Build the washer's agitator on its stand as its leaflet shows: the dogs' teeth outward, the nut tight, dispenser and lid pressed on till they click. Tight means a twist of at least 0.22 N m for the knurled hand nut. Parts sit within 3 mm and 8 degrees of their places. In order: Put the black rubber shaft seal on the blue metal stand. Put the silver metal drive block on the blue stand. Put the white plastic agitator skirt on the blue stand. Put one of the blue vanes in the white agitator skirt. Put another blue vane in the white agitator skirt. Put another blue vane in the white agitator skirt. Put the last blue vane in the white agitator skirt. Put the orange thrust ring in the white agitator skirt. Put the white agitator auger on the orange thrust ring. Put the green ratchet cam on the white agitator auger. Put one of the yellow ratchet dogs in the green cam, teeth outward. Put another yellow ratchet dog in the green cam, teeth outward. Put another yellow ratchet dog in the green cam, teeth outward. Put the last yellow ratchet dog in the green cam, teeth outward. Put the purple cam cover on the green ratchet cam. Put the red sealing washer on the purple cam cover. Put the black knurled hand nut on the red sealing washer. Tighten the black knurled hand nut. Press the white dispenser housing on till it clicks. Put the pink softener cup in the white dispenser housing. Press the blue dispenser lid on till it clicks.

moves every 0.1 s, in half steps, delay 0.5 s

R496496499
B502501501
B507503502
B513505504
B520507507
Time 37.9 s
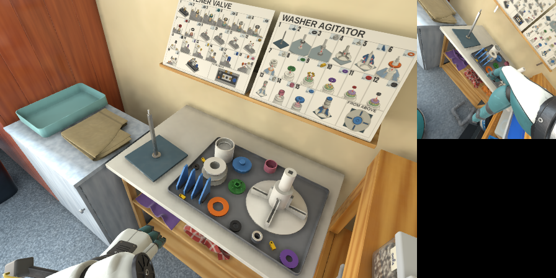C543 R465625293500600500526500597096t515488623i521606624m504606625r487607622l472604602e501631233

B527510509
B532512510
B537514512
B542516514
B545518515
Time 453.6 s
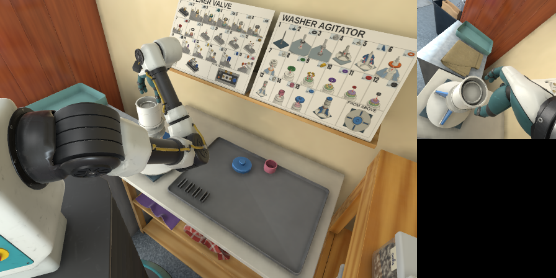C543 R450618441499600499428500569077t515500625i523592625m506592625r490540566l478539560e489619367

R584566526501526498500m500501500
R584566518502526499500i500501500l500500501
R586566509502526499500
R586566503502526499500
R586564497502526499500
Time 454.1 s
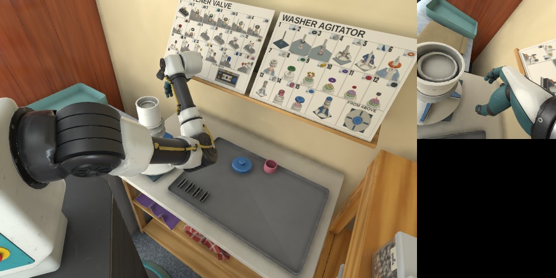C543 R471633456499600499446500584064t515509625i523589626m506588625r490540565l479539559e494617365

R589562490501526498500
R588562482501524498500
R589558477500524500500
R591556470500526500500
R591550469501526498500
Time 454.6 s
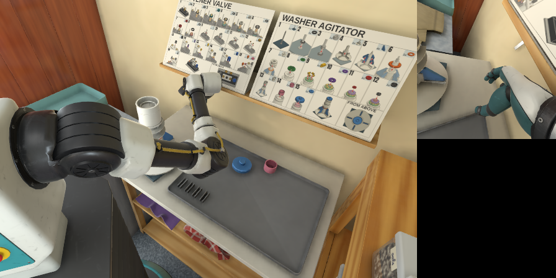C543 R492650460499600499465500594071t515504625i523589626m506590625r490540566l478539560e501616359

R591548462501526498500
R590542458500524500500
R590538452500524500500
R592532450499526498500
R593526445499526498500
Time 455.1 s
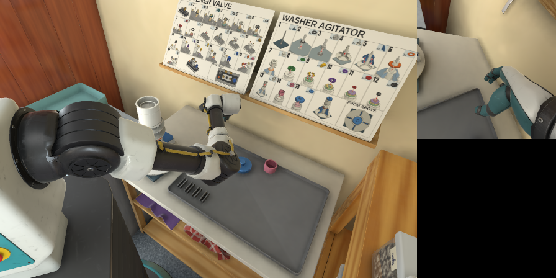C543 R519669455499600500490500599071t515504625i523590626m506590625r490540566l478539560e508614353

R593520445500524500500
R592514441500524500500
R591506439499526498500
R585500439499524498500
R576494444499522498500
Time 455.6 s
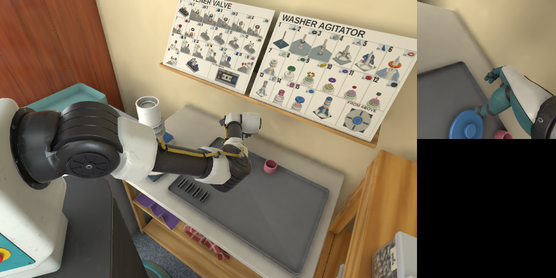C543 R544680443499600500513500599071t515504625i523590626m506590625r490540566l478539560e514610347

R558490455499518498500
R542490465500512500500
R520492482500506500500
hold
hold
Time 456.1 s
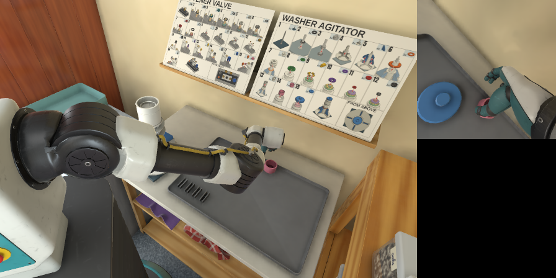C543 R569684428499600500535500594071t515504625i523590626m506590625r490540566l478539560e520605342

R493494498
hold
hold
hold
hold
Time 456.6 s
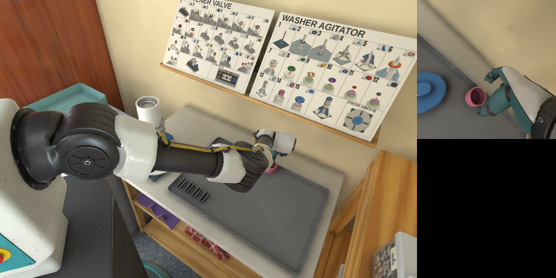C543 R577683422499600500542500591071t515504625i523590626m506590625r490540566l478539560e522602341

R493494498
R491494498
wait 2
R495494497
hold
R495502497
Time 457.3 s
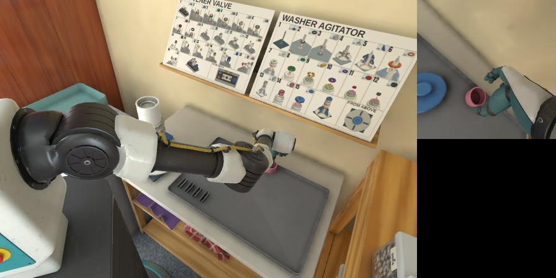C543 R577683422499600500542500591071t515504625i523590626m506590625r490540566l478539560e522602341

R497518497501500498500
R495528497
R493524498
R493514498
R495508497
R495502495
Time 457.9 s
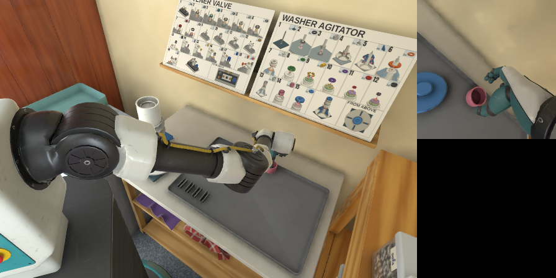C543 R577684422500600500542500591071t515504625i523590626m506590625r490540566l478539560e522602341

hold
hold
hold
R493494498t500503500i500496500m500495500
hold
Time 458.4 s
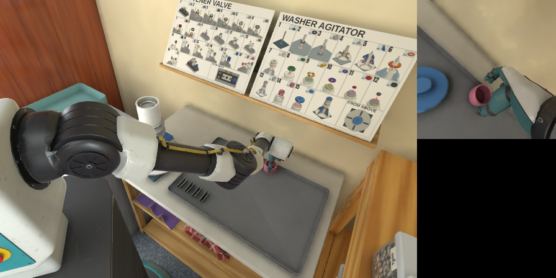C543 R577690422500600500542500591071t515504625i523590626m506590625r490540566l478539560e517607346

Rt500503500i500496500m500495500
Rt500503500i500496500m500495500
Rt500503500i500496500m500495500
Rt500503500i500496500m500495500
Rt500503500i500495500m500495500
Rt500503500i500495500m500495500
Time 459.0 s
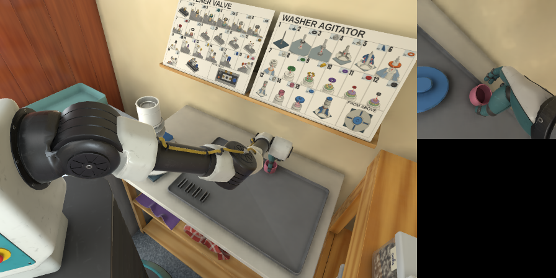C543 R577690422500600500542500591066t515506625i523587626m506586625r490540566l478539560e517607346

Rt500504500i500495500m500495500
Rt500504500i500495500m500495500
Rt500499500i500495500m501500500
Ri500494500m500501500
Rt500507499i500497499m500497499r500500499l501500499
